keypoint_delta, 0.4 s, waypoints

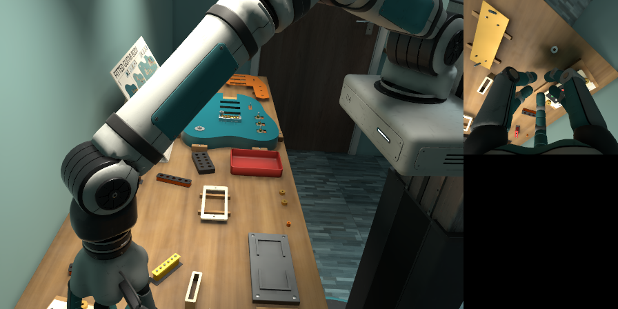R -132 505 382, 0 100 1, -95 0 32, 31, tips 0 -24 146, 22 -7 147, 14 19 146, -14 19 147, -22 -7 147. Base. Camera 600, 4 49 87, 100 -7 0

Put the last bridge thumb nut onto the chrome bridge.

R493536455505501500495501499t500499500i500500500m500500500r499500500l499500500 B500500500
